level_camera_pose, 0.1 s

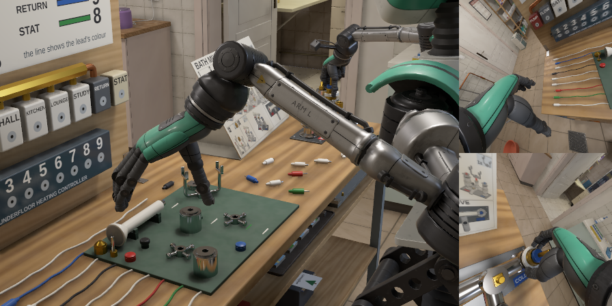R 325 544 1949, 1 100 0, -19 0 98, 47, tips 15 13 124, 24 75 125, 6 75 125, -10 43 56, -22 42 51. L -91 375 790, -1 100 0, 100 1 -1, 96, tips 15 12 123, 21 -106 124, 4 -106 125, -13 -107 122, -28 -104 102. Base. Camera 648, 0 36 93, 100 0 0
R581636737501600500481500598047t500500500i500500500m500500500r500500500l500500500 L477594447499600500600501499096t500500500i500500500m500500500r500500500l500500500 B500500500

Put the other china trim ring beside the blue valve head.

R581638737501600500481500598032t501513499i500495499m500493498r500500501l501499501
